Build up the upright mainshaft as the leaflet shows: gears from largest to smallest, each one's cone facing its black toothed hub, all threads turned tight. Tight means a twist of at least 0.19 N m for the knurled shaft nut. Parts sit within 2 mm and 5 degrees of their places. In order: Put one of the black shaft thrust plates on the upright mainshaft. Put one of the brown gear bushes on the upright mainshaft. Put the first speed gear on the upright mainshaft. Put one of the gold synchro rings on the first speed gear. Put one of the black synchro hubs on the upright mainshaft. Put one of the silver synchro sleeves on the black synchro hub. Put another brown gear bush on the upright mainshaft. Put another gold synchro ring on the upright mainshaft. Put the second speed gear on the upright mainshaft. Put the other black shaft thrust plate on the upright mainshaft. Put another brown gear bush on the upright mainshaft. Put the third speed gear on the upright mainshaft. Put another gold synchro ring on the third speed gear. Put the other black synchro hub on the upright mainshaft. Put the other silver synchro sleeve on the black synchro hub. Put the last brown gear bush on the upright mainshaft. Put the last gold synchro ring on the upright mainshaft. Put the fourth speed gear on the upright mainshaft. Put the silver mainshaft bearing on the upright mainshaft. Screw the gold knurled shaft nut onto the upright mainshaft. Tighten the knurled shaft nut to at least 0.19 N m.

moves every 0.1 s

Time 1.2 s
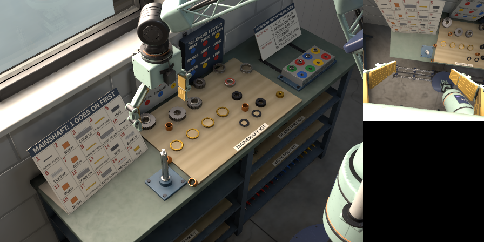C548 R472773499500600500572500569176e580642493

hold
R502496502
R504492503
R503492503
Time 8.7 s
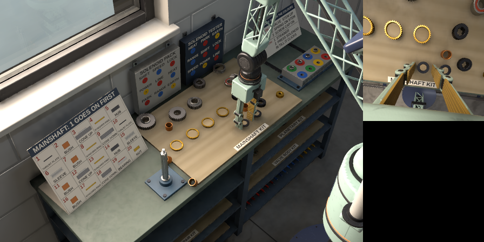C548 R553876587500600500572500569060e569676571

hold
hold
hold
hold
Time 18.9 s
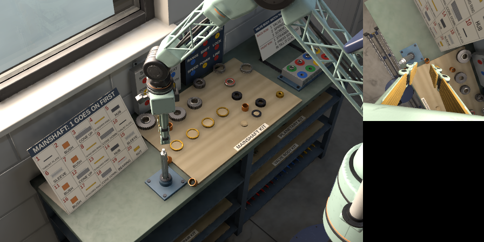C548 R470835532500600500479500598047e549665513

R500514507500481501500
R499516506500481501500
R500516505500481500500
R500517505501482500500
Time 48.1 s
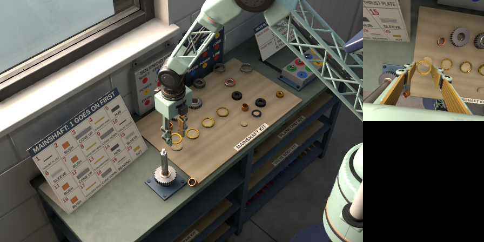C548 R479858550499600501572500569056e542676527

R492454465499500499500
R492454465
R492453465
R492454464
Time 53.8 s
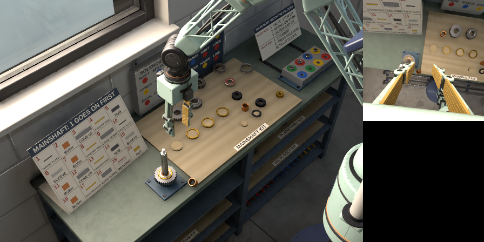C548 R485824535499600499572501569064e564654513

R532518547
R531519546
R531519546
R531520546
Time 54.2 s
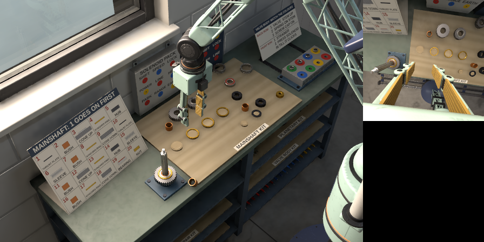C548 R498832553499600499572501569064e567655526

R530520546
R531520546
R531520546
R531520546
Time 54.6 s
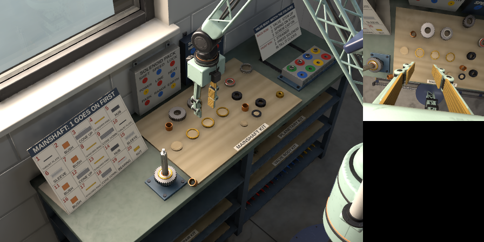C548 R510840572499600499572502569064e569658539

R530519546
R531519546
R531520546
R531520546
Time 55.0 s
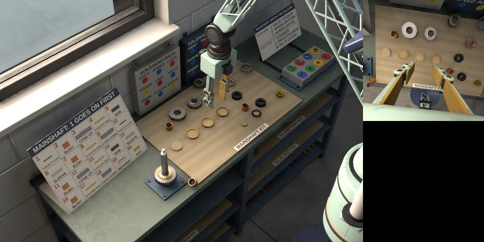C548 R523848591499600499572502569064e572663554

R531519546
R531520546
R530520546
R530520545
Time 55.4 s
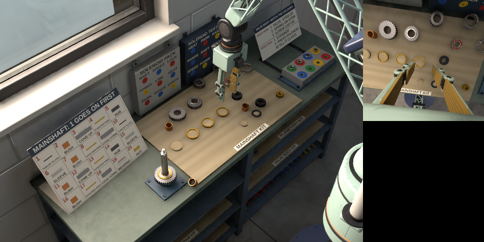C548 R535856610499600499572502569064e577669569

R529521544
R527522541
R520521532
R513519520
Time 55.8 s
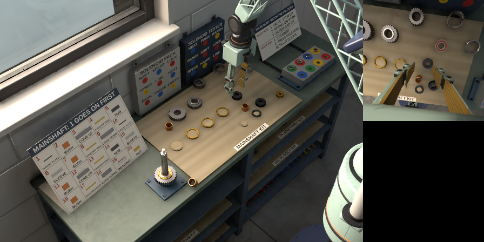C548 R546864626499600498572502569064e581676582

R506514509
R502510504
R501505501
R500501501
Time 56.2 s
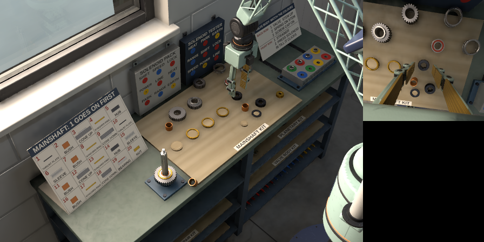C548 R547869628500600500572501569064e581679585

hold
hold
hold
R500507500
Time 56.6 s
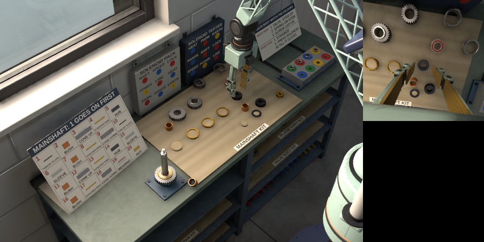C548 R547869629500600500572500569064e581679585

R499513500
R499518501
R500517501
R500514500
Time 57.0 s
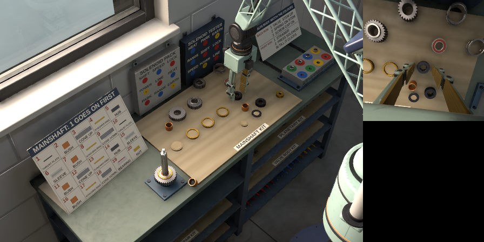C548 R547875629500600500572500569064e578684588

R500509500
hold
hold
R500501500
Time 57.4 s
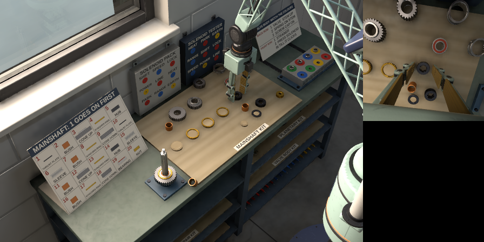C548 R547877629500600500572500569064e578685589

R500500500500500500477
hold
hold
hold
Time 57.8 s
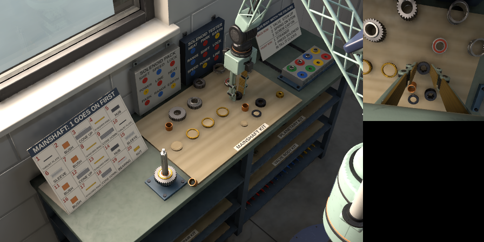C548 R547877629500600500572500569047e578685589

hold
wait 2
R500501500500500500490
hold
hold
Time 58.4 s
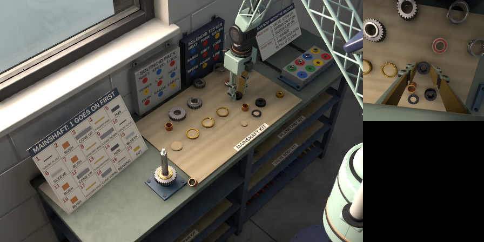C548 R547877629500600500572500569047e578685589

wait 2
R500490499
R498479497
R490467485500502500500
R481465473500503500500
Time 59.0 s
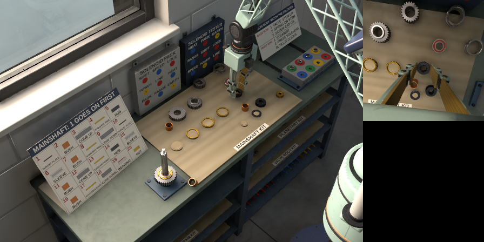C548 R546870627499600500573500568047e579680585

R473470460500504499500
R470476455499505499500
R468481452498506500500
R468480452498506500500
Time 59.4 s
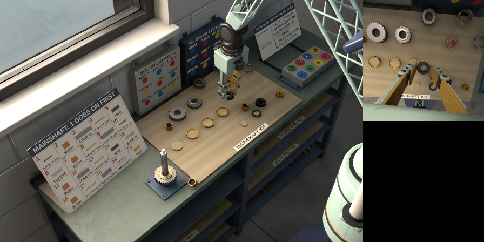C548 R534859609501600501578499563047e574671568

R467480452498506501500
R467481452498506501500
R468481452498505501500
R468480452498505501500
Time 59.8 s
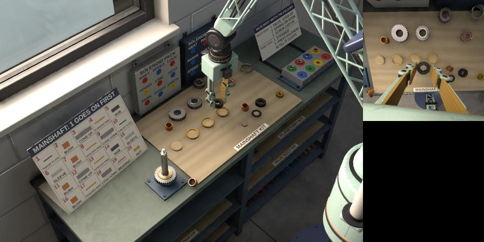C548 R521851590500600502583499556047e569664553

R468480452498506500500
R468480451498506500500
R467481452498506501500
R468480452498506501500
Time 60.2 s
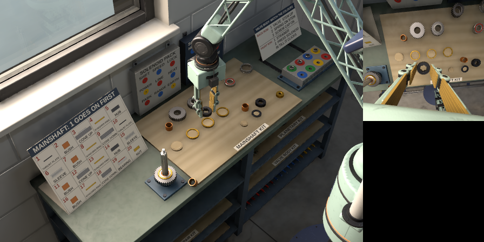C548 R508843570501600502587499549047e565660537

R467481452498506501500
R467481452498505501500
R467480452498505501500
R467480452498506501500
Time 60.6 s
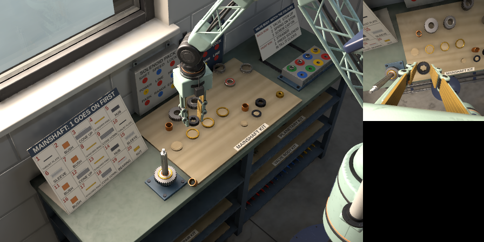C548 R496835550500600501591499542047e563657523

R467480451498506501500
R467481452499506501500
R467482452499506501500
R467484452498505501500
